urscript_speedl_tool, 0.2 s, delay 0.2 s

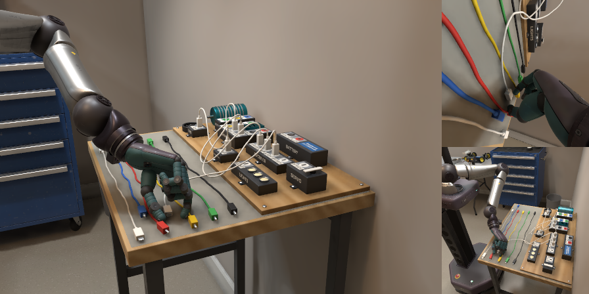R -93 358 646, 20 68 -70, 96 0 28, 13, tips 14 29 124, 15 69 125, 7 44 74, -10 41 66, -21 39 60. Base. Camera 1190, -1 34 94, 100 2 0

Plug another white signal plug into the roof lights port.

speedl(in_tool([0.006, -0.006, -0.003, 0.00, 0.00, 0.00]), a=5)
rq_move(255)
set_thumb([0.001, 0.018, -0.008])
set_index([-0.001, -0.018, -0.006])
set_middle([0.000, 0.000, -0.008])
set_ring([0.000, 0.000, -0.007])
set_little([0.003, 0.003, -0.007])
set_base([0.000, 0.000, 0.00])
